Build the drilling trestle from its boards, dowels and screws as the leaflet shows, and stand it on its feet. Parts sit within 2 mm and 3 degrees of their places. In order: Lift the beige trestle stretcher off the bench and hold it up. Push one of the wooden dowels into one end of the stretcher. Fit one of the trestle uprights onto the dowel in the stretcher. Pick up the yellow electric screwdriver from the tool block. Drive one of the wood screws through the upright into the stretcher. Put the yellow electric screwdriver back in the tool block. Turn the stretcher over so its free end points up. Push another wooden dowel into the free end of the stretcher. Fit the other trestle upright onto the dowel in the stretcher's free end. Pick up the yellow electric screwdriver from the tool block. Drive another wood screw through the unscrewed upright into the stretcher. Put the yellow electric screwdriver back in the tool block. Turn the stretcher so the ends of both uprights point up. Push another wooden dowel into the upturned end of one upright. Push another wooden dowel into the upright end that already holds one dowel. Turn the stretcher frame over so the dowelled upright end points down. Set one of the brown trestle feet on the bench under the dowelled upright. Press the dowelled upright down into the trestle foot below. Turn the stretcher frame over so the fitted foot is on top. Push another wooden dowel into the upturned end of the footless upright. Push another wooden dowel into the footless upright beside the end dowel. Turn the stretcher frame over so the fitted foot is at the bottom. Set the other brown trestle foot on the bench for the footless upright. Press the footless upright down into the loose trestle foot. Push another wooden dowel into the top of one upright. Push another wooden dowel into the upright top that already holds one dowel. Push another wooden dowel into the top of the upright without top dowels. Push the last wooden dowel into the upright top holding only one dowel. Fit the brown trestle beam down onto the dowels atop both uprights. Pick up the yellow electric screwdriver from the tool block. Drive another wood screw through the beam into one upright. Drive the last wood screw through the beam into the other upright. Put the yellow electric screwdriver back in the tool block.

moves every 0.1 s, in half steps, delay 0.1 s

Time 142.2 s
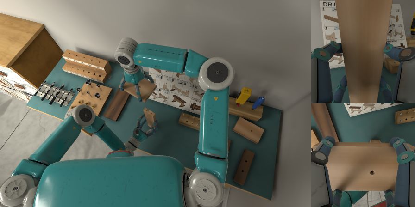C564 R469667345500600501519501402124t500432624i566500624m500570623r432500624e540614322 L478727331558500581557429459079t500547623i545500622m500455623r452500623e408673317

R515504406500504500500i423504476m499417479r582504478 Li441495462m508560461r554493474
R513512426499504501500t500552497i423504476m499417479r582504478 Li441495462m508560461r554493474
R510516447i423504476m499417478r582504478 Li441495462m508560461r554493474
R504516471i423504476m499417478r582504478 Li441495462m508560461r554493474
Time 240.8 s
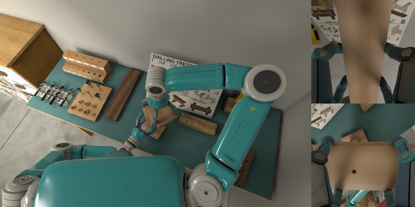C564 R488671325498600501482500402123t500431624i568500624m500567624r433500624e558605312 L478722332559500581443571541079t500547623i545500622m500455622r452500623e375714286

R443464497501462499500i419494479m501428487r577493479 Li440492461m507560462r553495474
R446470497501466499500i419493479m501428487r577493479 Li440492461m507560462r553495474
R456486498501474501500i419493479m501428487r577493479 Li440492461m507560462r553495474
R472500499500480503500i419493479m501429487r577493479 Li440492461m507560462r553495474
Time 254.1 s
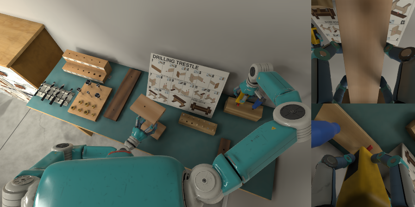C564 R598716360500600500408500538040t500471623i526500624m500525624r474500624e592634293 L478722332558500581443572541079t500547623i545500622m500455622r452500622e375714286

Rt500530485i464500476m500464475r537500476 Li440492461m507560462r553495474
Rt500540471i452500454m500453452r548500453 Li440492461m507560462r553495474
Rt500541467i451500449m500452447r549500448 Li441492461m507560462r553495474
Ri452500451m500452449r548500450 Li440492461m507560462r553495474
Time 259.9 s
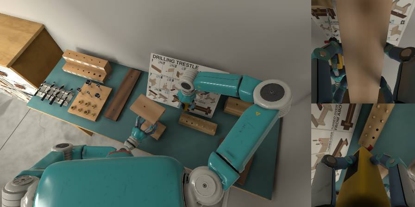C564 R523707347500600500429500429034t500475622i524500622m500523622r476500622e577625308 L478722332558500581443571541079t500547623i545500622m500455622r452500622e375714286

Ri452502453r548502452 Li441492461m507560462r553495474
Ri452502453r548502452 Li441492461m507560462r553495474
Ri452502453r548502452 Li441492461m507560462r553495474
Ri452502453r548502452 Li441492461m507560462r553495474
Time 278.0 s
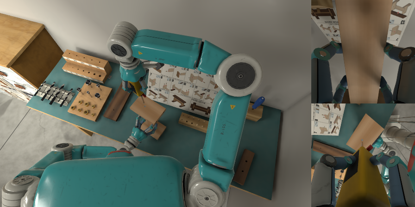C564 R473639334500600500430500429034t500475621i524500621m500523622r476500622e541593309 L478722332558500581443571541079t500547623i545500622m500455622r452500622e375714286

R583488516500518500500 Li440492461m507560462r553495474
R590490517500520500500 Li440492461m507560462r553495474
R591488518500522500500 Li440492461m507560462r553495474
R597484518501524499500 Li440492461m507560462r553495474
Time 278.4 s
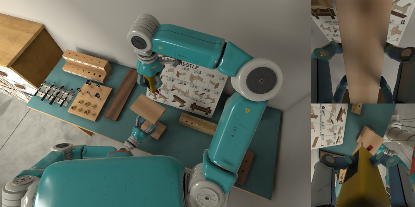C564 R491637338499600499420499440034t500475621i524500621m500523622r476500622e557594304 L478722332558500581443571541079t500547623i545500622m500455622r452500622e375714286

R603482521501524499500 Li440492461m507560462r553495474
R606482520500524500500 Li440492461m507560462r553495474
R604482522500526500500e554510465 Li440492461m507560462r553495474
R603482521500524500500 Li440492461m507560462r553495474
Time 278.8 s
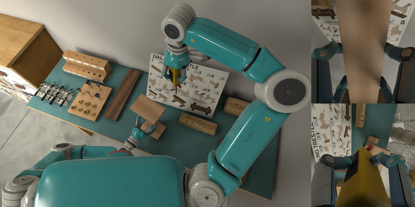C564 R511634342500600500411499454034t500475621i524500621m500523622r476500622e567597299 L478722332558500581443571541079t500547623i545500622m500455622r452500622e375714286

R601486519500524500500 Li440492461m507560462r553495474
R601496519500524500500 Li440492461m507560462r553495474
R597510521501524499500 Li440492461m507560462r553495474
R590528520501524499500 Li440492461m507560462r553495474
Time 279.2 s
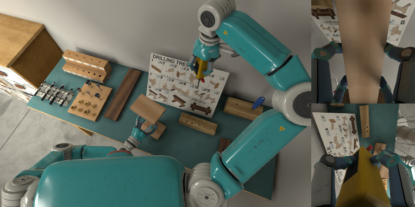C564 R534633347499600500404499471034t500475621i524500621m500523622r476500622e577600292 L478722332558500581443571541079t500547623i545500622m500455622r452500622e375714286

R583546516500524500500 Li440492461m507560462r553495474
R579560515500524500500 Li440492461m507560462r553495474
R576566515501526499500 Li440492461m507560462r553495474
R574568513501526499500 Li440492461m507560462r553495474
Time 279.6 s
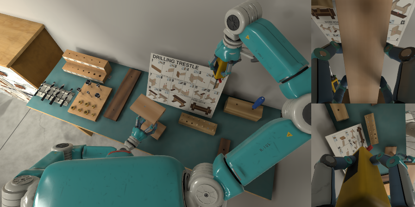C564 R555645352499600500400499492034t500475621i524500621m500523622r476500622e587609287 L478722332558500581443571541079t500547623i545500622m500455622r452500622e375714286

R573568512500524500500e522524485 Li440492461m507560462r553495474
R573568512500522500500e518522486 Li440492461m507560462r553495474
R570564515501522501500e514522494 Li440492461m507560462r553495474
R569564514500524500500 Li441492461m507560462r553495474
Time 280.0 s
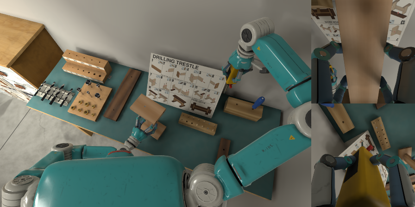C564 R572661355499600500401499510034t500475621i524500621m500523622r476500622e591614285 L478722332558500581443572541079t500547623i545500622m500455622r452500622e375714286

R570564512501522499500 Li440492461m507560462r553495474
R570564512501522499500 Li441492461m507560462r553495474
R566560511500522500500 Li441492461m507560462r553495474
R560558511500520500500 Li441492461m507560462r553495474
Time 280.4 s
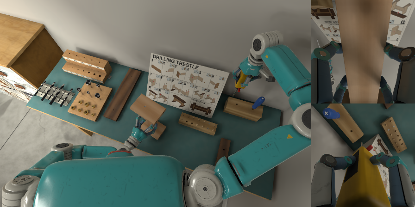C564 R587676359499600500404499528034t500475621i524500621m500523622r476500622e592619286 L478722332558500581443571541079t500547623i545500622m500455622r452500622e375714286

R549552509500516500500 Li441492461m507560462r553495474
R537544507500512500500 Li441492461m507560462r553495474
R524532503503508500500 Li441492461m507560462r553495474
R511522499 Li441492461m507560462r553495474
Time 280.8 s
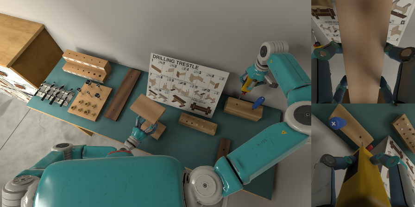C564 R596687361499600500407499538034t500475621i524500621m500523622r476500622e592623289 L478722332558500581443572541079t500547623i545500622m500455622r452500622e375714286

R504508498500502500500 Li441492461m507560462r553495474
Li441492461m507560462r553495474
R499496499 Li441492461m507560462r553495474
Li441492461m507560462r553495474
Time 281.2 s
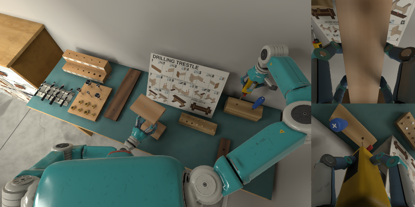C564 R598691361499600501408498540034t500475621i524500621m500523622r476500622e592625289 L478722332558500581443572541079t500547623i545500622m500455622r452500622e375714286

Li441492461m507560462r553495474
R500498497 Li441492461m507560462r553495474
R498504496 Li441492461m507560462r553495474
R500514494 Li441492461m507560462r553495474
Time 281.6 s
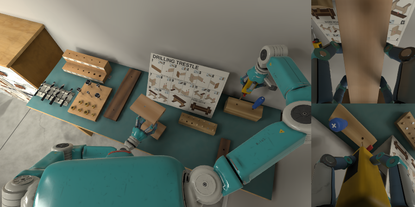C564 R598692361499600501408499540034t500475621i524500621m500523622r476500622e592625289 L478722332558500581443572541079t500547623i545500622m500455622r452500622e375714286

R501520493 Li441492461m507560462r553495474
R501520493 Li441492461m507560462r553495474
R500516494 Li441492461m507560462r553495474
R500508497 Li441492461m507560462r553495474
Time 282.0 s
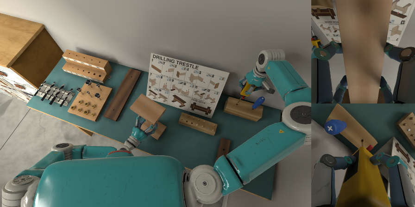C564 R598697360499600501408499540034t500475621i524500621m500523622r476500622e593627289 L478722332558500581443572541079t500547623i545500622m500455622r452500622e375714286

Li441492461m507560462r553495474
Li441492461m507560462r553495474
Li441492461m507560462r553495474
Li441492461m507560462r553495474
R500496497 Li441492461m507560462r553495474
R500498497 Li441492461m507560462r553495474
R500500497 Li441492461m507560462r553495474
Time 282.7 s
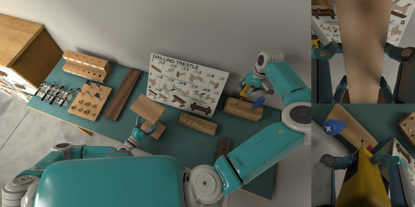C564 R598698360499600501408499540034t500475621i524500621m500523622r476500622e593627289 L478722332558500581443572541079t500547623i545500622m500455622r452500622e375714286

R499502499 Li441492461m507560462r553495474
R499502499 Li441492461m507560462r553495474
R500504497 Li441492461m507560462r553495474
R500504497 Li441492461m507560462r553495474
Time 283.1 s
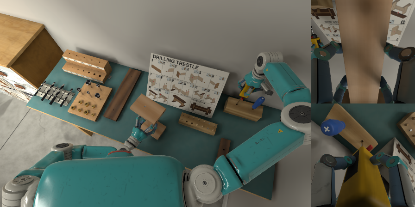C564 R598699360499600501408499540034t500475621i524500621m500523622r476500622e593627290 L478722332558500581443572541079t500547623i545500622m500455622r452500622e375714286

R500504497 Li441492461m507560462r553495474
R499504499 Li441492461m507560462r553495474
R499506499 Li441492461m507560462r553495474
R500506497 Li441492461m507560462r553495474
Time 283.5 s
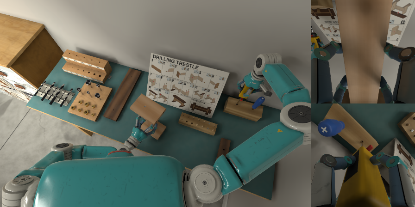C564 R598702360499600501408499540034t500475621i524500621m500523622r476500622e593628290 L478722332558500581443572541079t500547623i545500622m500455622r452500622e375714286

R500506497 Li441492461m507560462r553495474
R500502497 Li441492461m507560462r553495474
Li441492461m507560462r553495474
Li441492461m507560462r553495474
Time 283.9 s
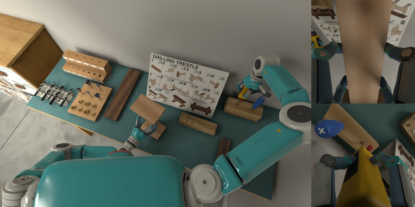C564 R598704360499600501408499540034t500475621i524500621m500523622r476500622e593629290 L478722332558500581443572541079t500547623i545500622m500455622r452500622e375714286

Li441492461m507560462r553495474
Li441492461m507560462r553495474
R499500499 Li441492461m507560462r553495474
R499512499 Li441492461m507560462r553495474
R500524497 Li441492461m507560462r553495474
R500534497e496510510 Li441492461m507560462r553495474
R499536499e495510512 Li441492461m507560462r553495474
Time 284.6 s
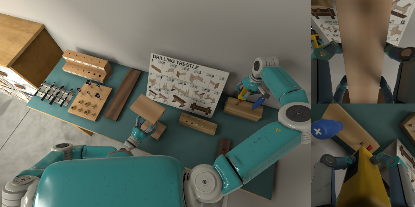C564 R598708360499600501408499540034t500475621i524500621m500523622r476500622e593631292 L478722332558500581443572541079t500547623i545500622m500455622r452500622e375714286

R499528499 Li441492461m507560462r553495474
R500520497 Li441492461m507560462r553495474
R499512499 Li441492461m507560462r553495474
R497506500 Li441492461m507560462r553495474
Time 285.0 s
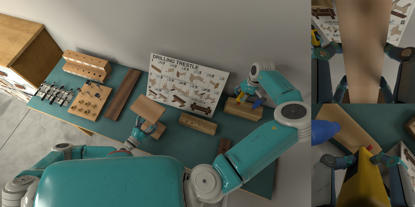C564 R598715360499600501408499540034t500475621i524500621m500523622r476500622e592633293 L478722332558500581443571541079t500547623i545500622m500455622r452500622e375714286

Li441492461m507560462r553495474
Li441492461m507560462r553495474
Li441492461m507560462r553495474
Rt500538473i453500456m500454454r547500455 Li441492461m507560462r553495474
R499502499t500521490i471500484m500471483r529500484 Li441492461m507560462r553495474
R499504499t500499500i499500500m500499500r501500500 Li441492461m507560462r553495474
Rt500498500i501500500m500501500r499500500 Li441492461m507560462r553495474
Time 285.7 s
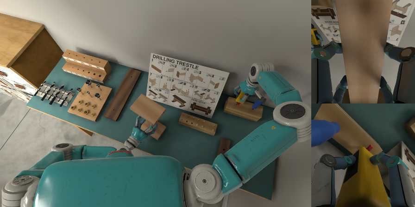C564 R598715360499600501408499540035t500475621i524500621m500523622r476500622e592633293 L478722332558500581443571541079t500547623i545500622m500455622r452500622e375714286

R497498500t500498500i502500500m500502500r498500500 Li441492461m507560462r553495474
R499496499t500498500i502500500m500503500r498500500 Li441492461m507560462r553495474
R499494499t500498500i502500500m500503500r498500500 Li441492461m507560462r553495474
R499490499r498500500 Li441492461m507560462r553495474
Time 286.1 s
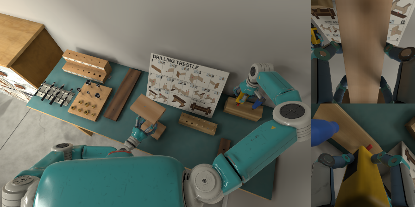C564 R598715360499600501408499540042t500470622i527500622m500526623r473500623e592633293 L478722332558500581443572541079t500547623i545500622m500455622r452500622e375714286

R500484497t500499499 Li441492461m507560462r553495474
R500474497t500500499 Li441492461m507560462r553495474
R501460499 Li441492461m507560462r553495474
R501448499t500500501i502500500m500504500r497500500 Li441492461m507560462r553495474
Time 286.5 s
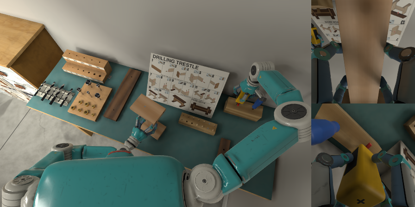C564 R598713360499600501408498540045t500469621i528500622m500527623r471500623e592632293 L478722332558500581443572541079t500547623i545500622m500455622r452500622e375714286

R500440497i503500500m500505500 Li441492461m507560462r553495474
R500440497t500499502i504500501r496500501 Li441492461m507560462r553495474
R501446499m500504500r497500500 Li441492461m507560462r553495474
R501460499t500498501i503500501 Li441492461m507560462r553495474
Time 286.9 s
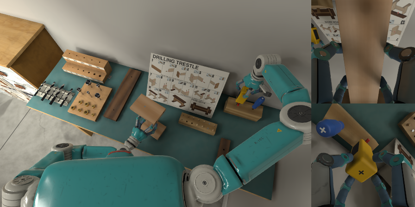C564 R598699360499600501408498540050t500468622i531500622m500532623r468500623e593627289 L478722332558500581443572541079t500547623i545500622m500455622r452500622e375714286

R501472499r499500500 Li441492461m507560462r553495474
R499484499 Li441492461m507560462r553495474
Li441492461m507560462r553495474
Li441492461m507560462r553495474
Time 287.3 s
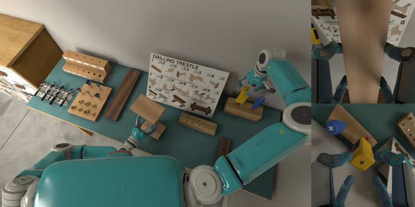C564 R598695360499600501408499540054t500467623i533500623m500534623r466500623e593626289 L478722332558500581443572541079t500547623i545500622m500455622r452500622e375714286

Li441492461m507560462r553495474
Ri499500500r501500500 Li441492461m507560462r553495474
R494498495500498500500t500509500i491500500m500492500r509500500 L500492497i441492461m507560462r553495474
R484498491500494500500t500512500i488500500m500489500r512500500 L500488497i441492461m507560462r553495474
R466496480500488500500t500512500i488500500m500489500r512500500 L493476505i441492461m507560462r553495474
R446496470500482500500t500510500i489500500m500489500r511500500 L484462512499500499500i441492461m507560462r553495474
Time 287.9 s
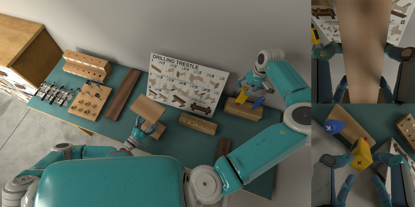C564 R596695359499600501407499538043t500473623i528500623m500529623r472500623e593625288 L478721332558500581443571541079t500547623i545500622m500455622r452500622e374714286

R427496461501478499500t500505500i494500500m500496500r505500500 L474458517494500492500i441492461m507560462r553495474
R413496456500474500500t500504500i495500500m500496500r505500500 L467462521488500481500i441492461m507560462r553495474
R410500453500470500500t500501500i498500499m500499500r502500499e503486481 L473472518482500473500i441492461m507560462r553495474
R413510453500470500500t500508496i487500494m500488495r513500494 L486484509479500470500i441492461m507560462r553495474
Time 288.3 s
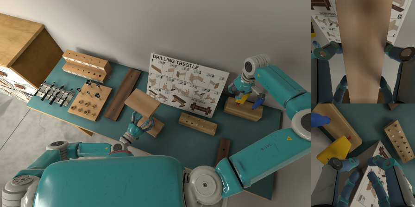C564 R579695351499600501402499519025t500482623i518500623m500520623r482500623e595622282 L472713336558500581450579536079t500547623i545500622m500455622r452500622e368711287

R420526457500470500500t500501500i499500500m500497500r501500500 L494490503479500470500i441492461m507560462r553495474e495508485
R427544461499470501500t500506497i491500496m500491496r509500496 L497492500479500470500i441492461m507560462r553495474e498508485
R435560465499470501500t500511494i485500491m500485491r515500491 L497494500473500459500i441492461m507560462r553495474e500516473
R439572469500470500500t500498502i504500502m500502502r496500502 L499496499462500444500i441492461m507560462r553495474
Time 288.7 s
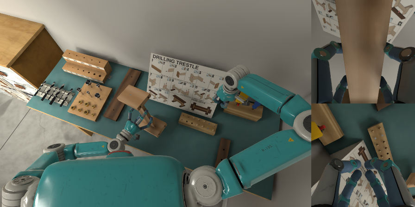C564 R561703342500600500400500496013t500487621i511500621m500513621r488500621e595623284 L471712337559500581472594520079t500548623i545500622m500455622r452500623e367714283

R442576469500472500500t500494503 L500496497455500437500i441492461m507560462r553495474
R443578467500472500500 L500496497453500433500i441492461m507560462r553495474e515530448
R446572470500472500500 L500496497460500442500i441492461m507560462r553495474
R452562475500476500500 L500498497474500463500i441492461m507560462r553495474
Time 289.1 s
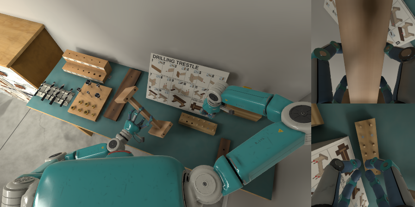C564 R548720336500600500403500474018t500484623i515500623m500515623r484500623e591629293 L470712337559500581519597486079t500548623i545500622m500455622r452500622e370720272

R464548481500482500500 L501496499483500477500i441492461m507560462r553495474
R478530485500488500500 L501496499486500479500i441492461m507560462r553495474
R488514492501494501500 L500496497486500479500i441492461m507560462r553495474
L500498497486500479500i441492461m507560462r553495474
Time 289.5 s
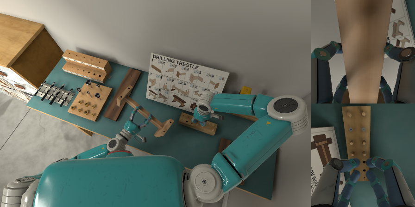C564 R542729332500600500407500463020t500483623i516500623m500516623r483500623e589632298 L471712338559500581536590474079t500548623i545500622m500455622r452500622e372722268

L501502496486500479500i441492461m507560462r553495474e509508484
R500496497 L501512496486500482500i441492461m507560462r553495474
L499516499486500482500i441492461m507560462r553495474
L499518499486500482500i441492461m507560462r553495474
